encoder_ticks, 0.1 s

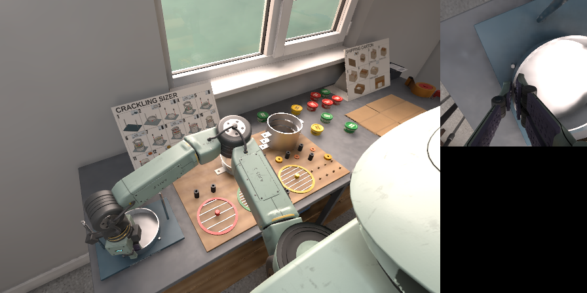R joints 14 104 -92 116 -79 82 31, 546 307 37, 2 -1 -100, 94 -34 2, 5. Torso joints 602. Base. Camera 180 211 736, 64 -35 -69, -48 -88 0
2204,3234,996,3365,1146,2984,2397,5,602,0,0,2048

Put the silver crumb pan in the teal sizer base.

2204,3234,996,3366,1146,2984,2398,18,602,0,0,2048
